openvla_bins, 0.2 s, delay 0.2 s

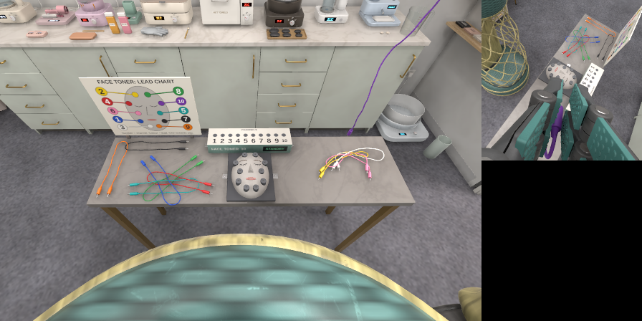R 421 -415 423, -62 61 50, -29 -77 57, 11. Base. Camera 808, 0 -60 -80

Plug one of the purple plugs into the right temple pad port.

127 128 127 128 128 128 13 128 128 128
